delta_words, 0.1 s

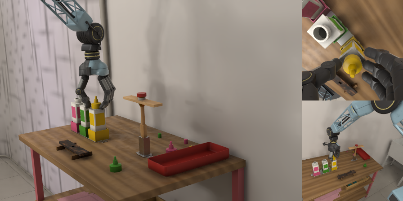R -239 361 1721, 1 100 0, 98 -1 -19, 44, tips 0 -35 176, 30 32 178, 0 33 178, -30 33 178. Camera 516, -1 21 98, 100 5 0

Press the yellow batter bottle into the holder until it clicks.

R down 7 near 1 tipaway 0 close 1t500499500i500500500m500500500r500500500
